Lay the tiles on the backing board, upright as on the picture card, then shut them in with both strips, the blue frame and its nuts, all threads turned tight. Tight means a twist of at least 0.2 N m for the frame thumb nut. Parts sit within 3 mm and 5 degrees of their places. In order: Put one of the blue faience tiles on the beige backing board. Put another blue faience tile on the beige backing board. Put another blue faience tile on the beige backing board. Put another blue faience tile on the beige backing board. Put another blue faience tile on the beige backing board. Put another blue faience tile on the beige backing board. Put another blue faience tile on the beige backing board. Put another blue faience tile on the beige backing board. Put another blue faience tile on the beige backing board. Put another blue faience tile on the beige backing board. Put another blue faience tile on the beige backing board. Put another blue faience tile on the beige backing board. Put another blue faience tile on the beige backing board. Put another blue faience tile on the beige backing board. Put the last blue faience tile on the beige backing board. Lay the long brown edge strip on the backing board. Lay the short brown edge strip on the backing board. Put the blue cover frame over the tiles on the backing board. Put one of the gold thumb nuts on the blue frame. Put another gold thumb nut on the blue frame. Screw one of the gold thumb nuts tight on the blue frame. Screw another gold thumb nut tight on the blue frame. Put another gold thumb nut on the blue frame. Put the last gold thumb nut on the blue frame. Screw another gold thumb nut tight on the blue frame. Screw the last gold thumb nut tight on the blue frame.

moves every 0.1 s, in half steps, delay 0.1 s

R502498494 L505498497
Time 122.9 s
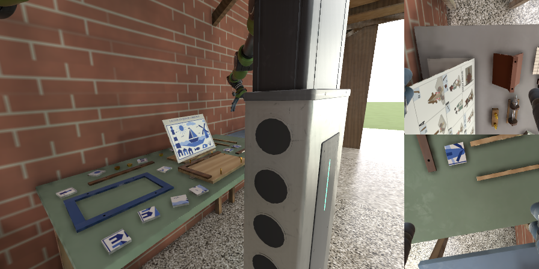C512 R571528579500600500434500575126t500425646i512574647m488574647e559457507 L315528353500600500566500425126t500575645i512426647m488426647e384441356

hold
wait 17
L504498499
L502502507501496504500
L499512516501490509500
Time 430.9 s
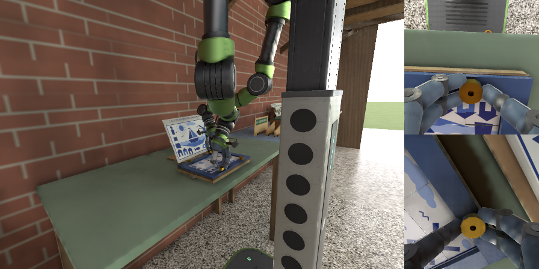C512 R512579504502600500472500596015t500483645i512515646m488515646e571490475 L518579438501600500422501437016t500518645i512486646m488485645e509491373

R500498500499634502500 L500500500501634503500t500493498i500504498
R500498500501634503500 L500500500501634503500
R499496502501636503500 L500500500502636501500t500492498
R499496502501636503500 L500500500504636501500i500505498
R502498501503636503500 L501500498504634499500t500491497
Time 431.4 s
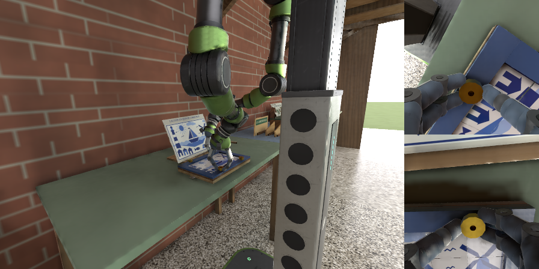C512 R512579504502600499570499571015t500483645i512515646m488515646e583491467 L517579438501600498407501538017t500519645i512485646m488485645e502489362

R502496501503630503500 L503500499503630499500
R502496501503610503500t500518492i500487495m500487494 L503500499503610499500
R502496501503590503500 L503500499504590499500
R502496501504578501500 L503500499504578499500
R502496501503562503500 L503498499503562499500
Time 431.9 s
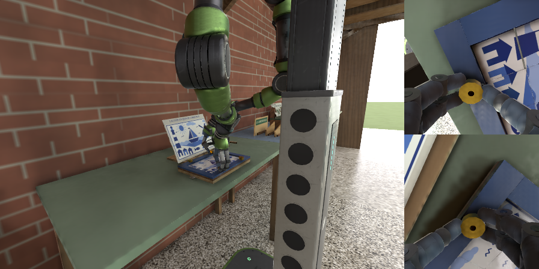C512 R512579504502600499600498491015t500483645i512515646m488515646e595491459 L517579439500600499471501596017t500519645i512485645m488485645e501484349

R502496501503536503500 L500498500502536501500
R500496500501516503500
Rt500519491i500486494m500486494 L503500499502504501500
hold
Lt500493498i500505499m500506498
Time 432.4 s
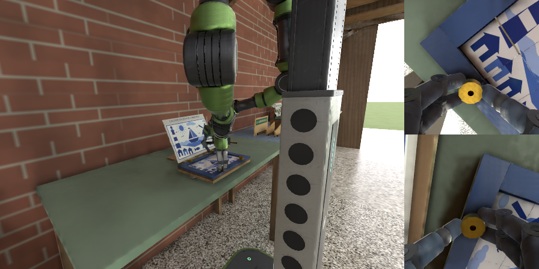C512 R512579504501600499595499468015t500483645i512515646m488515646e597491459 L517579439499600500492500600017t500518645i512485645m488485645e504484346

Rt500511496i500492497m500492497 Lt500496499i500503499m500503499
Rt500501500i500499500m500499500 Lt500499500i500501500m500501500
Rt500498500i500501500m500501500 Lt500501500i500499500m500499500
Rt500497500i500502500m500502500 Lt500503500i500497500m500497500
Rt500497500i500503500m500503500 L500500500t500504500i500496500m500496500
Rt500494500i500506500m500506500 Lt500504500i500496500m500495500
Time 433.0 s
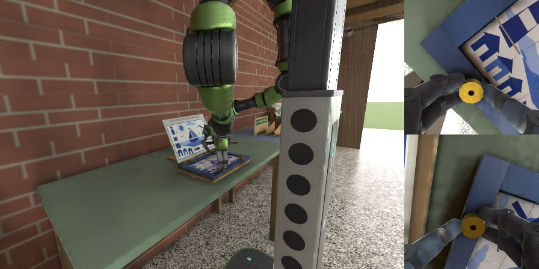C512 R512579504501600499595499468020t500481645i512518646m488517646e597491458 L518579439500600500492500600020t500520645i512484646m488483646e504483346

Rt500495500i500507500m500507500 Li500496500m500496500
Rm500505500 Li500496500m500496500
Ri500503500 Lt500501500i500496500
Lm500497501
Rt500499501 Li500498501
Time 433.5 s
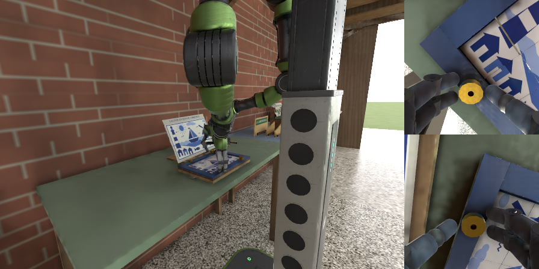C512 R511579504501600499595499468033t500475645i512525647m488524646e597491458 L517579439500600500492500600031t500525645i512477646m488477646e504484346

hold
R503498499500488500500 L503498499500488500500t500501500
R503498499500464500500 L503498499500464500500
R503496499500442500500 L502496501500444500500
R500494500499430502500 L499494502500432500500
R500494500499414502500 L499494502500412500500
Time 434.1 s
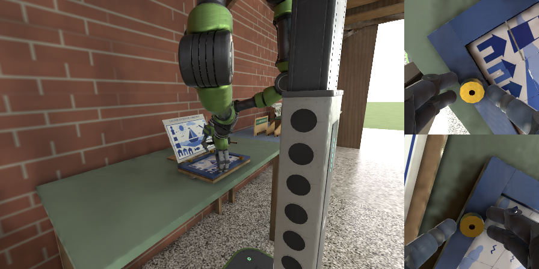C512 R512578504501600500599499487034t500474646i512525647m488524646e596491458 L518579438500600499474501597033t500526645i512476647m488476647e501484348

R500494500499392502500 L500494500500390500500
R501496498499376502500 L502496501501374503500
R498496499497368501500 L502496501499368502500
R500498500498366499500 L500498500499368502500
R502498501498366499500 L501498498497368501500
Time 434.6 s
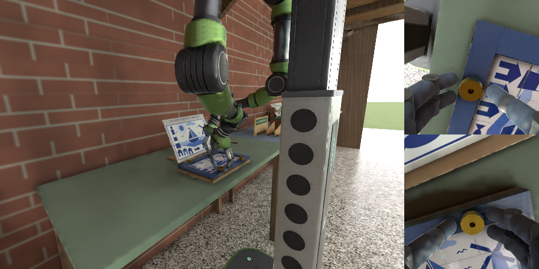C512 R512578504500600500575500566034t500474646i512525647m488524646e587491464 L517578439501600501410500544033t500526645i512476647m488476647e500488359

R503498499498366499500 L501500496497368501500
R503498499499368497500 L503500497498366499500
R503498499499368497500 L503500497498366499500
R504500499499368497500 L503500497498366499500
R503498499499366497500 L504500495499368497500
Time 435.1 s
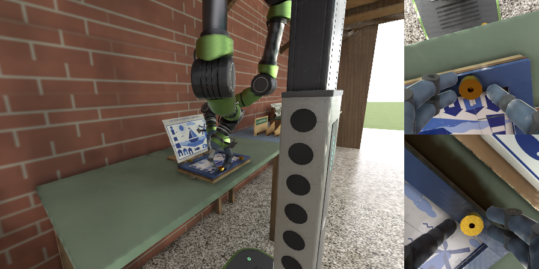C512 R512578504499600500479500598034t500474646i512525647m488524646e574490474 L517578439500600502418501443033t500526645i512476647m488476647e508491371

R503498499501366498500 L503498497503368497500
R503498499501366498500 L503498497501368496500
R503498499501368498500 L503498499499368497500
R503498499500368500500 L503498499494368498500
R503500499500368500500 L502500501496368499500
